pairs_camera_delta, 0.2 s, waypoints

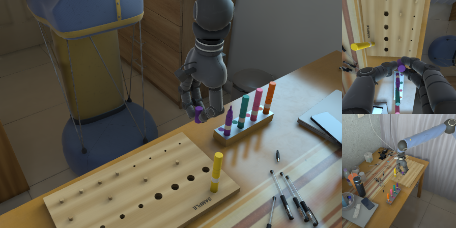R 72 -4 813, -4 75 67, -57 -56 60, 5, tips 0 -14 175, 15 14 177, -15 13 177. Base. Camera 686, 0 -77 -64

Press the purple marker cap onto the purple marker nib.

position x=+40 y=-30 z=+12 rotation rx=+0.1 ry=+0.0 rz=+0.0 grip=-5 thumb thumb_x=+0 thumb_y=+14 thumb_z=-6 index index_x=+0 index_y=-12 index_z=-5 middle middle_x=+0 middle_y=-12 middle_z=-5 | base forward=+0 left=+0 turn_left=+0.0
